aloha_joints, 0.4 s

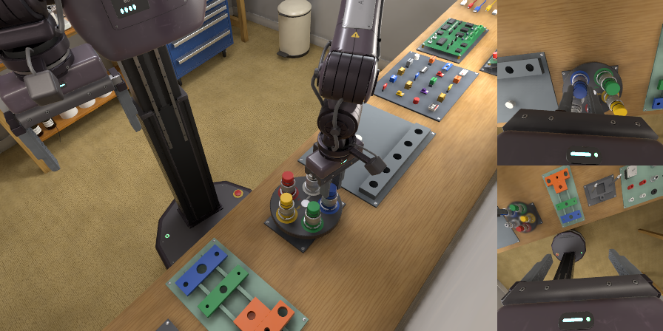R joints -29 136 50 123 -75 38 159, 393 -206 1258, 0 0 -100, 0 -100 0, 110. L joints 85 32 -108 85 -69 -3 145, 507 158 966, 1 0 -100, 3 -100 0, 25. Torso joints 883. Base. Camera 813 -184 1581, -58 29 -76, 55 83 -10
[1.477, 0.550, -1.878, 1.477, -1.202, -0.053, 2.531, 0.22, -0.505, 2.365, 0.878, 2.153, -1.303, 0.655, 2.778, 1.00, 0.883, 0.000, 0.000, 0.000]

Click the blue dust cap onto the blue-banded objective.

[1.458, 0.541, -1.886, 1.453, -1.185, -0.056, 2.517, 0.00, -0.510, 2.372, 0.876, 2.143, -1.302, 0.656, 2.772, 1.00, 0.883, 0.000, 0.000, 0.000]
